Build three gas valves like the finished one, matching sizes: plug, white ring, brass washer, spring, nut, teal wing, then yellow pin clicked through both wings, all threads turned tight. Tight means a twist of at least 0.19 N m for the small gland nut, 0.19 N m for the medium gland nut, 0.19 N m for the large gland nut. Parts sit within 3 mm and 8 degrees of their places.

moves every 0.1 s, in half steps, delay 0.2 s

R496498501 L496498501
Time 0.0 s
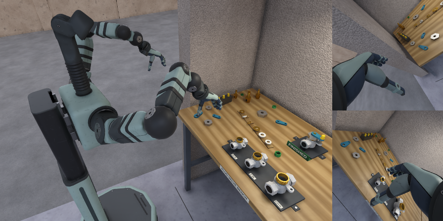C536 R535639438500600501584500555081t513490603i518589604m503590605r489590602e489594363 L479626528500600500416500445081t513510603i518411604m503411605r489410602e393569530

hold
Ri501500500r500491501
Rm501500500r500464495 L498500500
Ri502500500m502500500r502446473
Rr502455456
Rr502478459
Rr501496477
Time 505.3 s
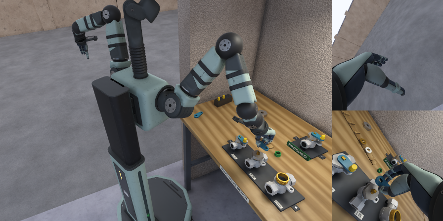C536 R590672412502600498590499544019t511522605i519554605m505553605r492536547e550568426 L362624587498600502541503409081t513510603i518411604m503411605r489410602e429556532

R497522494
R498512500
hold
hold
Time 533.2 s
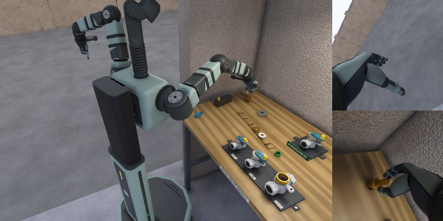C536 R617688545500600500574500568027t512520604i520559605m505559605r492534555e553607482 L362624587498600502541502409081t513510603i518411604m503411605r489410602e428556532

Rt500504500i500496500m500495500
Ri500496500m500495500
Rt500503500i500496500m500495500
Rt500504500i500496500m500500499
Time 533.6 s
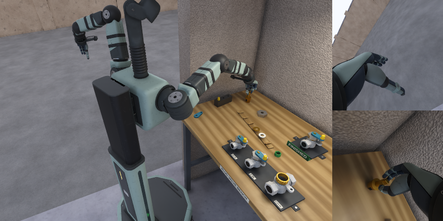C536 R617688545500600500574500568016t512525604i520554605m505553605r492534555e553607482 L362624587498600502541502409081t513510603i518411604m503411605r489410602e428556532

Rt500504500i500496500
Rt500499500i499495500m500501500
Rt501504499i499498499m500495499
Rt501509497i498496498m500492498r500500498
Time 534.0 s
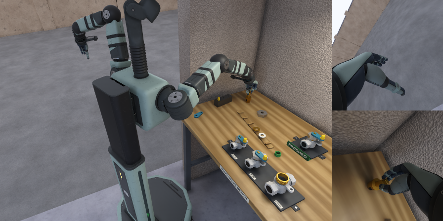C536 R617688545500600500574500568012t512527605i521551606m505553605r492534555e553607482 L362624587498600502541502409081t513510603i518411604m503411605r489410602e428556532

Rt502512496i499497498
Ri499496499r500500497
hold
Rt501510497i499495498r500500498
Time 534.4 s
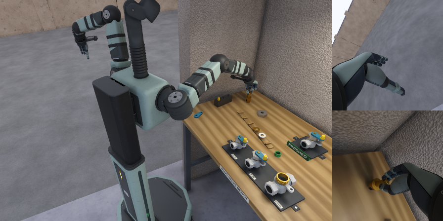C536 R617688545500600500574500568010t513528604i520551605m506550605r492534554e553607482 L362624587498600502541502409081t513510603i518411604m503411605r489410602e428556532

Rr500500498
hold
Rt500510497r500500498
hold
Ri499495499r500501498
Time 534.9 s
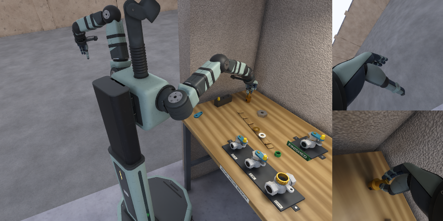C536 R617688545500600500574500568010t513528604i520551605m506551605r492534550e553607482 L362624587498600502541502409081t513510603i518411604m503411605r489410602e428556532

R498494498
R498488498
R499474496r500501498
R499460496t501511496i499494498m499493497
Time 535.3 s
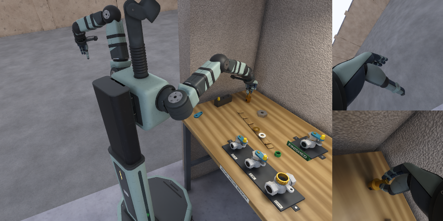C536 R617687545500600500574500568010t513528604i520551605m506551606r492535548e553607482 L362624587498600502541502409081t513510603i518411604m503411605r489410602e428556532

R499452496t501513496m499492497
R497452496t501515495i499493497m499491496r500501499
R499468496
hold
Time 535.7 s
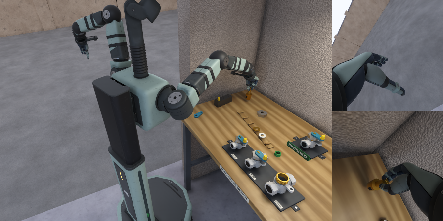C536 R617678545500600500574500568009t513528604i520550605m505550605r492536547e552601481 L362624587498600502541502409081t513510603i518411604m503411605r489410602e428556532

hold
hold
R497490466502518500500
R491486433502538500500
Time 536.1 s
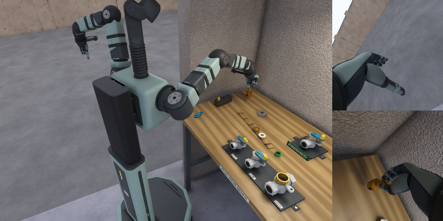C536 R617678545500600500573500568009t513528604i520550605m505550605r492536546e552601481 L362624587498600502541502409081t513510603i518411604m503411605r489410602e428556532

R486480401502554500500
R484478385500564500500
R485478377500568500500
R485482377500570500500
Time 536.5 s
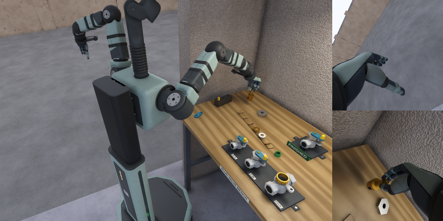C536 R615675527500600501593500537009t513528604i520550605m504550605r492536546e545587478 L362624587498600502541502409081t513510603i518411604m503411605r489410602e428556532

R487482377500572502500
R486480375500572502500t500514495i499494498
R486480375500570500500
R484482375500572500500
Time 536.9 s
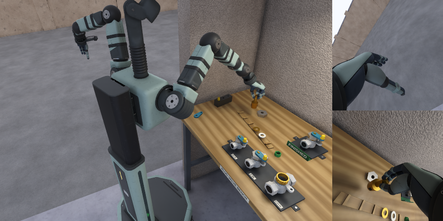C536 R613671501500600501599500487009t513528604i520550605m504550605r492536546e540578473 L362624587498600502541502409081t513510603i518411604m503411605r489410602e428556532

R485482377500572502500
R485482379500570502500
R487482379500570502500
R487482377500570502500
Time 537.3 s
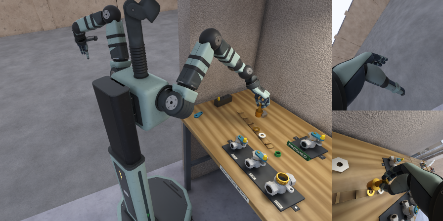C536 R610667472500600501575501434009t512529604i520550605m504550605r492536546e540573467 L362624587498600502541502409081t513510603i518411604m503411605r489410602e428556532

R485484377500570502500
R485484377500570502500
R485484377500570500500
R485484379500570500500
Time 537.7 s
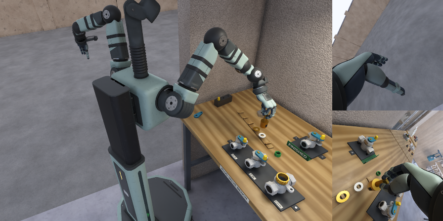C536 R608664449499600502538502408009t512529604i520550605m504550605r492536546e544571458 L362624587498600502541502409081t513510603i518411604m503411605r489410602e428556532

R485484379500570502500
R485484381500568502500
R485486381500570502500
R485486381500570502500
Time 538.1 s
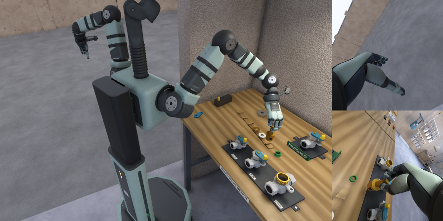C536 R605661420500600502481502402009t512529604i520550605m504550605r492536546e551572447 L362624587498600502541503409081t513510603i518411604m503411605r489410602e428556532

R485488379500570502500
R485490381498568502500
R485492395498560502500
R488494409500554500500
